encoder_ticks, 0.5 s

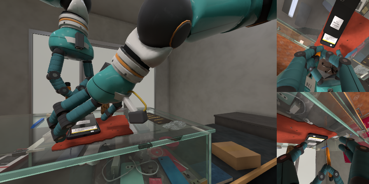R joints 114 59 -100 134 47 -47 -6, 429 -8 46, 56 46 -69, -63 77 0, 85, tips 0 -51 145, 12 51 147, -12 51 147. L joints 115 40 -81 83 -68 93 5, 460 26 109, 0 1 -100, 46 -89 -1, 0, tips 0 3 143, 12 -6 145, -12 -5 145. Torso joints 484. Base. Head -22 0. Camera 191 -34 114, 92 -38 0, -38 -92 0
3350,2720,913,3575,2585,1508,1984,85,0,-51,145,12,51,147,-12,51,147,3355,2500,1131,2993,1269,3101,2105,0,0,3,143,12,-6,145,-12,-5,145,484,0,0,2048,1793,2048

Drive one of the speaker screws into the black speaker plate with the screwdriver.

3352,2721,914,3576,2586,1507,1984,85,0,-52,146,12,51,147,-12,51,147,3402,2514,1056,2994,1323,3054,2760,0,0,0,142,12,-3,144,-12,-4,144,484,0,0,2048,1793,2048
